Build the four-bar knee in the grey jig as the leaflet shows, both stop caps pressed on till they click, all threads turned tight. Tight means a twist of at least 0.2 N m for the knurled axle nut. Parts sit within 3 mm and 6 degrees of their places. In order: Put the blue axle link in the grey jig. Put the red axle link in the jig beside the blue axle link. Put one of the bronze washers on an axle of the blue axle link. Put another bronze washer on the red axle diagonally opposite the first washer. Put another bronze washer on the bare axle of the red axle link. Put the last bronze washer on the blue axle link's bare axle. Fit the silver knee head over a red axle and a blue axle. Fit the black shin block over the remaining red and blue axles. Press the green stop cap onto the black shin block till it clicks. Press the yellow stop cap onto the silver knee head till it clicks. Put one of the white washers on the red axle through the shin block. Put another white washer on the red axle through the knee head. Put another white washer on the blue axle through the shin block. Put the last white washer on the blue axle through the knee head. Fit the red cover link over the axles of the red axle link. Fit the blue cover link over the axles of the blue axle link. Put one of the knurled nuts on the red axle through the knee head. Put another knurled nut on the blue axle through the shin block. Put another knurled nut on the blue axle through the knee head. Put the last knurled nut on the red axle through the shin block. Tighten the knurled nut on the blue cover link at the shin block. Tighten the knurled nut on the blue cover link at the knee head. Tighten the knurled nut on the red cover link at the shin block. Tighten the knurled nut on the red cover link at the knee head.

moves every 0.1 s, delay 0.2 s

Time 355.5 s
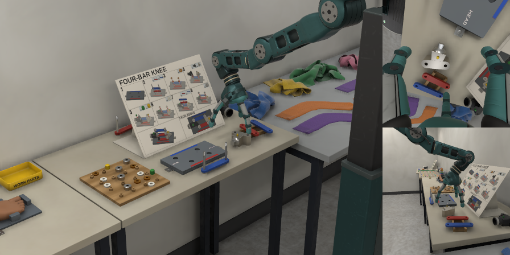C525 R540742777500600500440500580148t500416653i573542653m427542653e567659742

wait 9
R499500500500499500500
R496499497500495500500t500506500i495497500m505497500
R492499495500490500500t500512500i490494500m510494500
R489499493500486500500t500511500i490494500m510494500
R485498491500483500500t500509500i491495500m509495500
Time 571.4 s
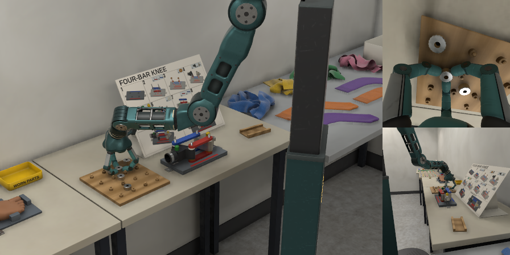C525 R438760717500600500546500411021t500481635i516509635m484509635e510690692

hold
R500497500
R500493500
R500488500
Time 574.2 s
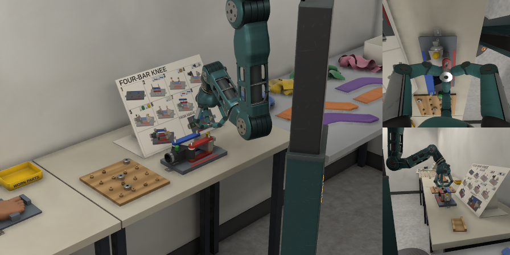C525 R517732748501600500519500402021t500481635i516509635m484509635e548696675

R501508500i495496497m505496497
R501508500i495496497m504495497
R500509500i495496497m504495497
R500511500i495496497m504495497
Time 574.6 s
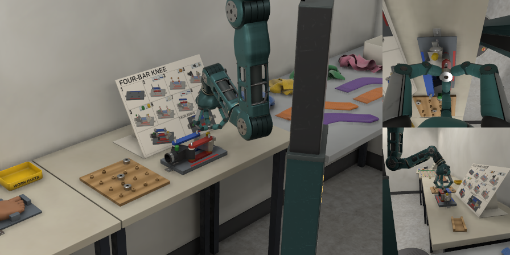C525 R517735748501600500520500402021t500481635i516509635m484509635e549695674

R500510500i495496497m504495497
R500508500i495496497m504495497
R500506500i496496497m504495497
R500506500i496496497m504495497
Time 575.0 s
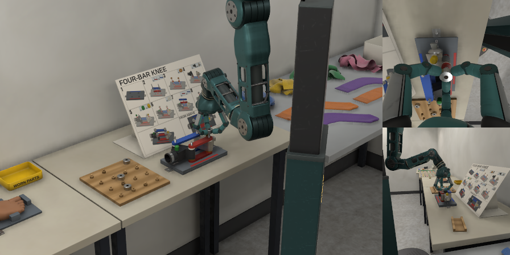C525 R517739748501600500520500402021t500481635i516509635m484509635e549695673

R500506499i496495497m504495497
R500507499500500500500i496496497m504496498
Ri496496497m503496499
Ri496496498m503496500
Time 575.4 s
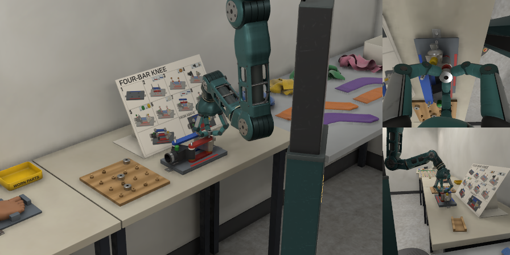C525 R517741748501600501520500402020t500481635i516509635m484509634e549695673

Ri496495498m502496500
Ri496495498m502496500
Ri496495498m502496501
R500502499i496495498m502496500
R500498499t500504498i496495498m502496500
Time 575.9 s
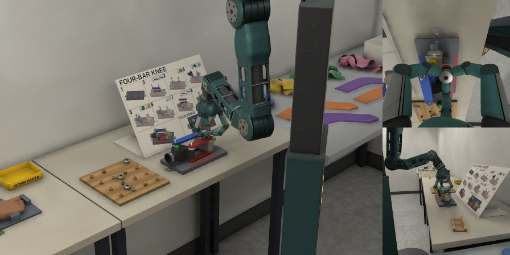C525 R517741748500600501520501402020t500481635i516509634m484509633e549695672

R500493499i496495498m503496500
R500488499i496495498m503496499
R500487500i496495497m504495497
R500490500i496495497m504495497
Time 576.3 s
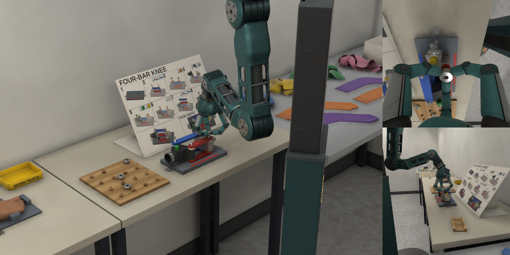C525 R517739748501600500520500402021t500481635i516509635m483510636e549695673

R500493500i496495497m504495497
R500496500i496495497m504495497
R500498500i496495497m504495497
Ri496495497m504495497
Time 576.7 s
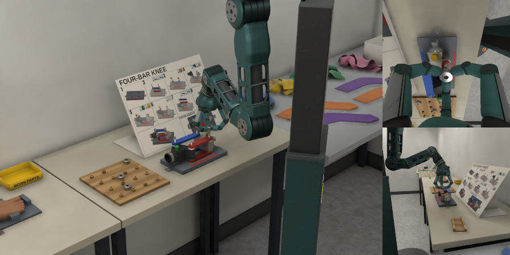C525 R517735748501600501520500402021t500481635i516509635m484509636e549695674

Rt500503499i496495497m504495497
Ri496495497m504495497
Ri496495497m504495497
R500502500i496495497m504495497
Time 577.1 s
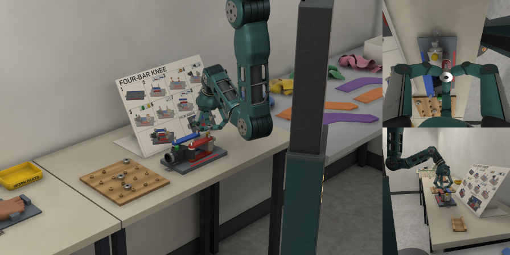C525 R517735748501600500520500402021t500481635i516509635m484509636e549695674

R499504500i496495497m504495497
R499508499i496495497m504495497
R500510499t500504498i496495497m504495497
R500510500i496495497m504495497
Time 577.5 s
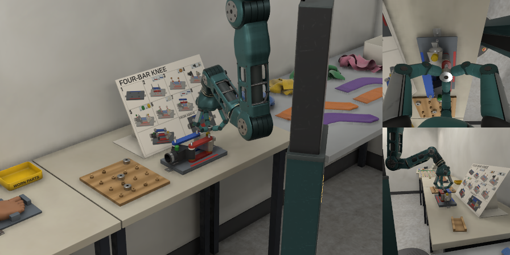C525 R517736748501600500520500402021t500481636i516509635m484509636e549695674

R500508500i496495497m504495497
R500507500i496495497m504495497
R500506500i496495497m504495497
R500505500i496495497m504495497
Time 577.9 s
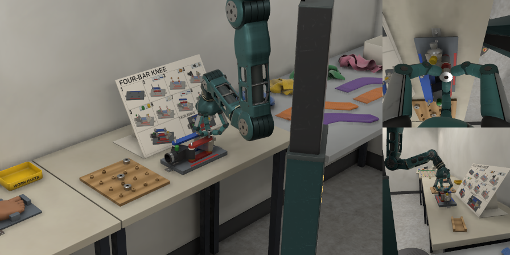C525 R517740747501600500520500402021t500481635i516509635m484509636e549695673

R500504500i496495497m504495497
R500503500i496495497m504495497
Ri496495497m504495497
Ri496495497m504495497
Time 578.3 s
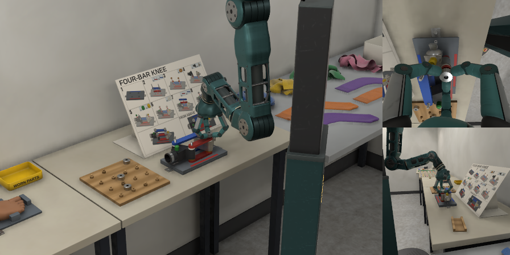C525 R517742748501600500520500402021t500481636i516509635m484509636e550695672

Ri496495497m504495497
R500500500500501500500i496495497m504495497
R500500500500507500500i496495497m504495497
R501500500500515500500i496495497m504495497
R501500500500525500500i496495497m504495497
R500500499500532500500i496495497m504495496
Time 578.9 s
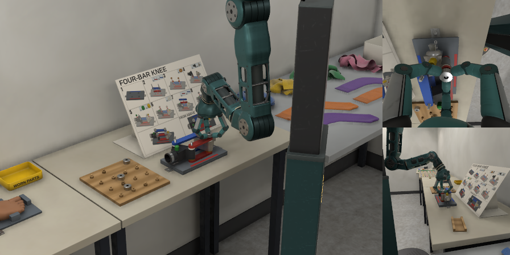C525 R517742748501600500516500401021t500481635i516509635m484509636e550695672

R500500500500535500500i497495497m504495496
R500500500500536500500i497495498m504495497
R500500499500537500500i497495497m504495497
R500500499500537500500i497495497m504494497
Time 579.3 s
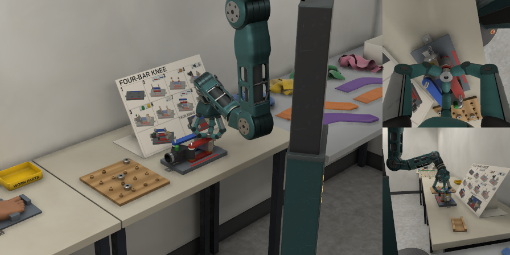C525 R517742748501600500473500404021t500481635i516509635m484509635e549696677

R500500500499536500500i497495497m504494497
R500500499499534499500i497495498m504494497
R500500499499528499500i497495498m504494497
R500500499500521500500i497495498m504494497
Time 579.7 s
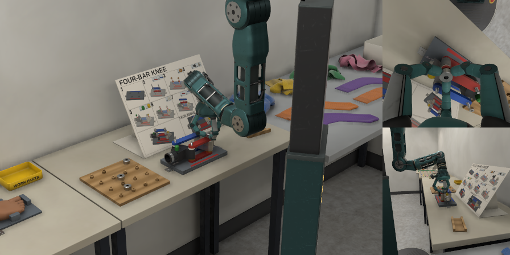C525 R517742747500600500428500431021t500481635i516509635m484510635e544697684

R500500499500512500500i497495498m504494497
Ri497495497m504494496
Ri497495497m504494496
Ri497495497m504494496
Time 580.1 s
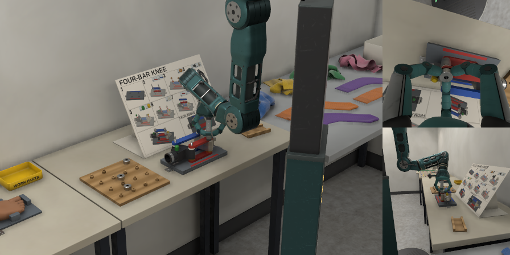C525 R517742747501600500410501457021t500481635i516509636m484510636e541697689

Rt500503498i498496498m503496497
R500500500500499501500t500501499i499499499m501498499
Rt500499500i501500500m499500500
R500500499500499500500t500499500
Rt500498500i502501500m498501500
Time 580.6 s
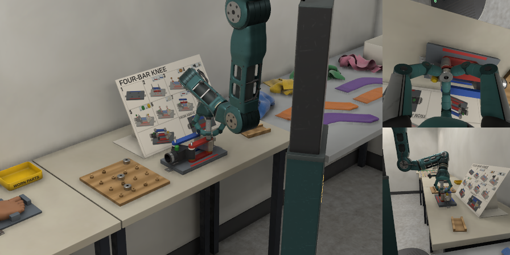C525 R517742747500600499410500457022t500481635i517510635m483510635e540697689

R500499500t500497500i502501500m498501500
R500498500500501500500t500494500i505503500m495503500
R500494500m495503501
R500490502500500500500t500497501i503502501m495503501
